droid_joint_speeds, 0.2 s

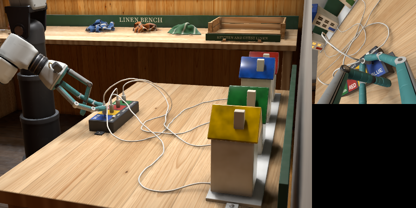R joints -10 77 -67 125 -57 -45 -70, 347 -241 72, 77 21 -60, -57 -20 -80, 36, tips 0 53 154, 11 1 196, -10 1 195. Torso joints 530. Base. Camera 773 -1352 446, -22 93 -30, 97 22 -3

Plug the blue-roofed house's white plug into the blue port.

[0.00, -0.06, 0.00, -0.09, -0.04, 0.03, 0.03, 0.88, 0.000, 0.000, 0.000, 0.000, 0.000, 0.000, 0.000, 0.000, 0.000, 0.000, 0.000, 0.000, 0.00]
